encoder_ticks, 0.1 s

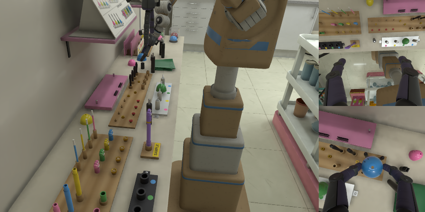R joints 94 41 -124 110 -41 -31 -131, 453 -261 139, 47 8 -88, 19 -98 1, 47, tips 0 -31 146, 0 33 146. L joints 135 29 -107 110 -83 39 -103, 342 225 409, 0 0 -100, 0 -100 0, 126, tips 0 75 146, 0 -74 147. Torso joints 625. Base. Camera 209 1149 677, 8 -85 -52, -99 -11 3
3118,2513,636,3300,1578,1700,562,47,0,-31,146,0,33,146,3588,2382,832,3303,1104,2486,882,126,0,75,146,0,-74,147,625,0,0,2048

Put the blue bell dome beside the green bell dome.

3116,2479,621,3412,1546,1613,653,32,0,-21,144,0,17,143,3587,2383,832,3305,1105,2485,883,126,0,75,146,0,-74,147,626,0,0,2048
